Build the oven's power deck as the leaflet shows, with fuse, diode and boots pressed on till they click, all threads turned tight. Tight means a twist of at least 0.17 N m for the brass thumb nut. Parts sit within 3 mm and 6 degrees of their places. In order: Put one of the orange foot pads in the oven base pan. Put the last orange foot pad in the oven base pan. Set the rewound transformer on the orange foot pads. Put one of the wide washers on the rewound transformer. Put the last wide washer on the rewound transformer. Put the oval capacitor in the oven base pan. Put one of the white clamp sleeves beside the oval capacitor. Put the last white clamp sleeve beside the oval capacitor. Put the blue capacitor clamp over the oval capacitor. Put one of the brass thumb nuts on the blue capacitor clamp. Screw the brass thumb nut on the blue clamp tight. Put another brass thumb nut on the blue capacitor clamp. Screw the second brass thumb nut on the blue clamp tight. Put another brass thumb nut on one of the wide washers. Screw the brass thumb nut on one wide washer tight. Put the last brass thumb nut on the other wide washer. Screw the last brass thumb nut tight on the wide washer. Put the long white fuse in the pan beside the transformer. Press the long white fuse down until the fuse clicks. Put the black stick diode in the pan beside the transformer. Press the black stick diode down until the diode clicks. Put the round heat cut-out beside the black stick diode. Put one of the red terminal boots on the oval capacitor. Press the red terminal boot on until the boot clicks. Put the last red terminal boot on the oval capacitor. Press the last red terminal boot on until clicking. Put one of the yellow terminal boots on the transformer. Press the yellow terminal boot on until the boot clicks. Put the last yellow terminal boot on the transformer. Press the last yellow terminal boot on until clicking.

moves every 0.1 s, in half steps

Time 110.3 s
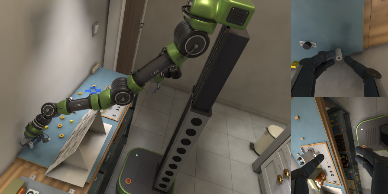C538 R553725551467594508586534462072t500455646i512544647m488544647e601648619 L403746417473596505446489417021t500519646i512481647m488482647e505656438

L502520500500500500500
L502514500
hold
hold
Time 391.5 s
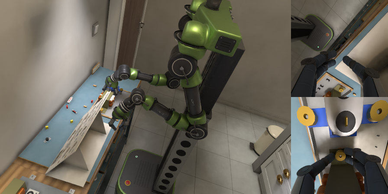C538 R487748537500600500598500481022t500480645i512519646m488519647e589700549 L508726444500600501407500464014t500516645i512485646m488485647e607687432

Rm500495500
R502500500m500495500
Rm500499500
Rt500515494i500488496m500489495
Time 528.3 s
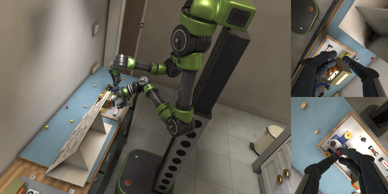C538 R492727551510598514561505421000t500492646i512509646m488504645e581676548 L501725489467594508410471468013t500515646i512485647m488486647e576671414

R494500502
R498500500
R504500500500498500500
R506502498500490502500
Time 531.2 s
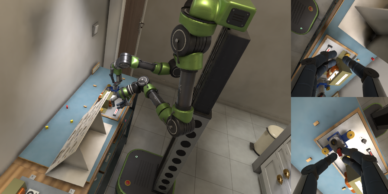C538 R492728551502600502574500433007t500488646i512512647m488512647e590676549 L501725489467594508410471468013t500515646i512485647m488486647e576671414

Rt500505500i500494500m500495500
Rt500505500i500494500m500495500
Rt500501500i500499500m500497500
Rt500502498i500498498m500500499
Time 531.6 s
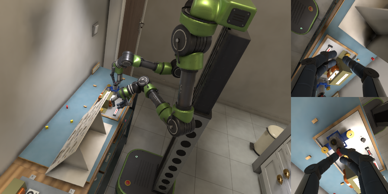C538 R492728552499600497575499434000t500491646i512510648m488506647e592676549 L501725489467594508410471468013t500515646i512485647m488486647e576671414

hold
R502500500t500502499
Rt500501500
hold
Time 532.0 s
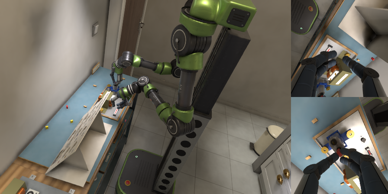C538 R492728552499600497575499434001t500490645i512510647m488507646e592676549 L501725489467594508410471468013t500515646i512485647m488486647e576671414

hold
R502498500498500500500
hold
R502498500
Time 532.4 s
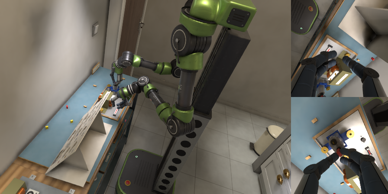C538 R492728552499600497575498434001t500490646i512510647m488508646e592676549 L501725489467594508410471468013t500515646i512485647m488486647e576671414

Ri500499499
Rt500501500i500499500
Rt500499500i500501500m500501500
Rt500497500i500502500m500503500
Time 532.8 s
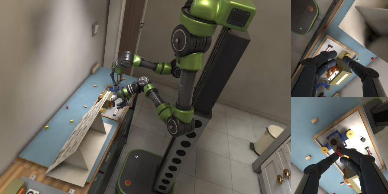C538 R492728552499600496575498434002t500490646i512511647m488508646e592676549 L501725489467594508410471468013t500515646i512485647m488486647e576671414

Rt500496500i500503500m500504500
Rt500495500i500504500m500504500
Ri500503500m500504500
Rm500503501
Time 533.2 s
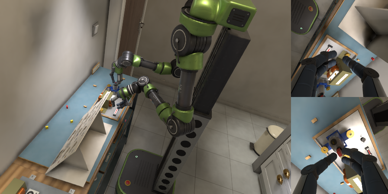C538 R492728552499600496575498434011t500485646i512514647m488512646e592676549 L501725489467594508410471468013t500515646i512485647m488486647e576671414

hold
hold
R502500500502494500500m500501500
R500500500502488500500t500505500i500495500m500496500
Rt500506500m500495500
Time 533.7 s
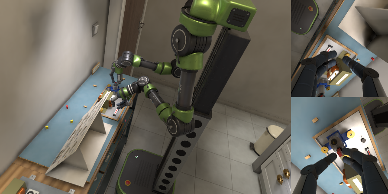C538 R492728552500600497577498437009t500486646i512513647m488513647e592676549 L501725489467594508410471468013t500515646i512485647m488486647e576671414

Rt500506500i500495500m500495500
Rt500506500i500494500m500495500
Rt500505500i500499500m500495500
Rt500502499i500498499m500499500
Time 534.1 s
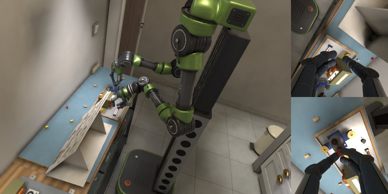C538 R492728552500600497579499438000t500492646i512511648m488507647e592676549 L501725489467594508410471468013t500515646i512485647m488486647e576671414

Ri500497498m500500499
hold
Ri500497499
Rt500502499
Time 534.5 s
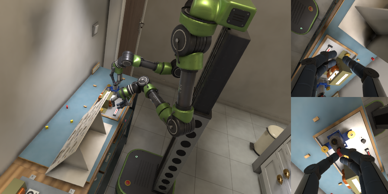C538 R492728552500600497579499438001t500491646i512510647m488507646e592676549 L501725489467594508410471468013t500515646i512485647m488486647e576671414

hold
hold
hold
Rt500501499i500498499
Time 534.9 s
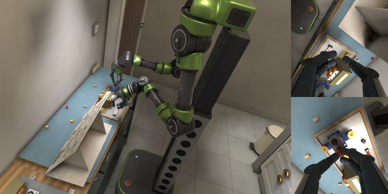C538 R492728552500600497579499438001t500491645i512511647m488507646e592676549 L501725489467594508410471468013t500515646i512485647m488486647e576671414

Rt500501500i500499500
Rt500499500i500501500m500501500
Rt500498500i500502500m500503500
Rt500496500i500504500m500504500
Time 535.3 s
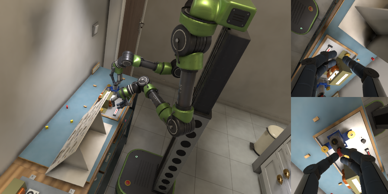C538 R492728552500600497579499438003t500490645i512512647m488509646e592676549 L501725489467594508410471468013t500515646i512485647m488486647e576671414

Rt500495500i500505500m500505500
Rt500495500i500503500
Ri500501500m500503501
hold
Ri500499499
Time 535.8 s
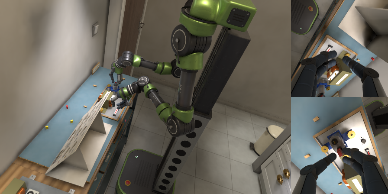C538 R492728552500600497579499438013t500484645i512514646m488514647e592676549 L501725489467594508410471468013t500515646i512485647m488486647e576671414

Rm500501500
hold
hold
hold
hold
R504500498
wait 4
R502498500498494500500
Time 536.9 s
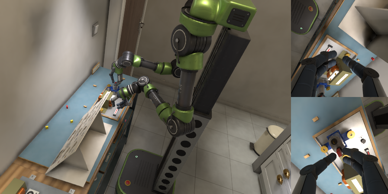C538 R492728551500600497579499438013t500484645i512514646m488514647e592676549 L501725489467594508410471468013t500515646i512485647m488486647e576671414

R502496500498490500500t500504500i500496500m500496500
R502496500498490500500t500505500m500495500
Rt500505500i500496500m500495500
Rt500505500i500495500m500495500
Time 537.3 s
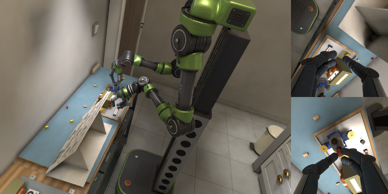C538 R492728551500600496581498442004t500489646i512511646m488510647e593676549 L501725489467594508410471468013t500515646i512485647m488486647e576671414

Rt500505500m500495500
Rt500501500i500501500m500495500
Rt500501499i500499499m500500499
Ri500498499
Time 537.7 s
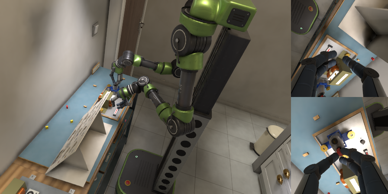C538 R492728551500600496581498442001t500491646i512511647m488506646e593676549 L501725489467594508410471468013t500515646i512485647m488486647e576671414

Rt500503499i500496499m500500499
Rm500499500
hold
hold
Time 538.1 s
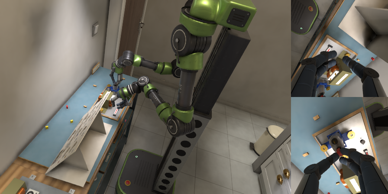C538 R492728551500600496581498442000t500491646i512510647m488506646e593676549 L501725489467594508410471468013t500515646i512485647m488486647e576671414

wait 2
Rt500501499i500498499
Rt500501500i500499500
Rt500499500i500501500m500501500
Rt500498500i500502500m500503500
Rt500496500i500504500m500504500
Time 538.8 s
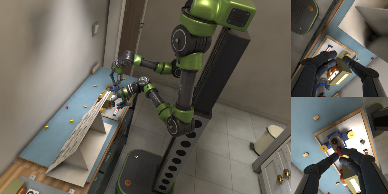C538 R492728551500600496581498442001t500490646i512511647m488506646e593676549 L501725489467594508410471468013t500515646i512485647m488486647e576671414

Rt500495500i500505500m500505500
Rt500495500i500503500m500506501
Rt500497500i500501500
Rm500504501
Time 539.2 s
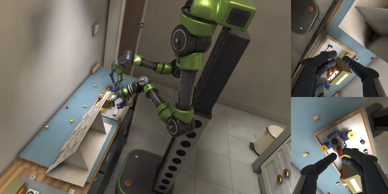C538 R492728551500600496581498442012t500485646i512515647m488512646e593676549 L501725489467594508410471468013t500515646i512485647m488486647e576671414

Rm500502500
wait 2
R500492500
R500486500
R500480500
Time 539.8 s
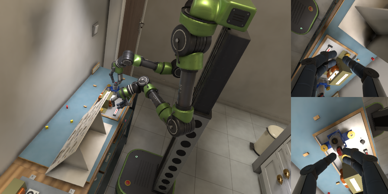C538 R492727551500600496581498442013t500484646i512515647m488514646e593676549 L501725489467594508410471468013t500515646i512485647m488486647e576671414

R502478498500502500500
R512484494504516498500
R524490490506532498500
R526496488508536500500
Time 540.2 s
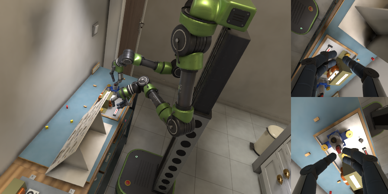C538 R493725551500600497578498437013t500484646i512515647m488514646e592676549 L501725489467594508410471468013t500515646i512485647m488486647e576671414

R524500490506532500500
R516504494
R508508496
R504512498
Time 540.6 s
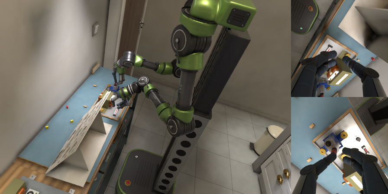C538 R496725550500600500569500427013t500484646i512515647m488514646e593676550 L501725489467594508410471468013t500515646i512485647m488486647e576671414

R504516500
R504522500
R504526500
R504530498t500498501
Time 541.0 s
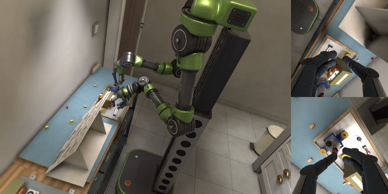C538 R496725550499600501568501427010t500487644i512515647m488514646e593676550 L501725489467594508410471468013t500515646i512485647m488486647e576671414

R506532498t500497502
R506532498t500496503
Rt500494504
Rt500493504
R508532498t500491505
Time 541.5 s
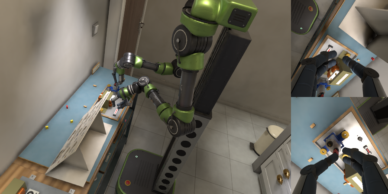C538 R495726550498600502568502427008t500489643i512515647m488514646e593676550 L502725489467594508410471468013t500515646i512485647m488486647e576671414

Rt500490505
Rt500490506
Rt500489506
Rt500489506
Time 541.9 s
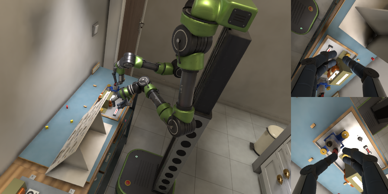C538 R495726550498600502568503427010t500487644i512515647m488514646e593676550 L502725489467594508410471468013t500515646i512485647m488486647e576671414

Rt500489505
Rt500489505
R506528498t500489505 L496492502
R506520500t500489505 L496476502
R506512500t500489505 L496450502
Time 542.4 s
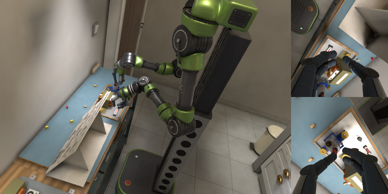C538 R496725550498600502568503427012t500485645i512515647m488514646e593676550 L502724488467594508410471468013t500515646i512485647m488486647e576671414

R504504500t500489505 L494422502
R504496500t500490504 L480394504
R502492502 L458370508498498496500
R504484504498500498500t500493502 L424376516500492492500
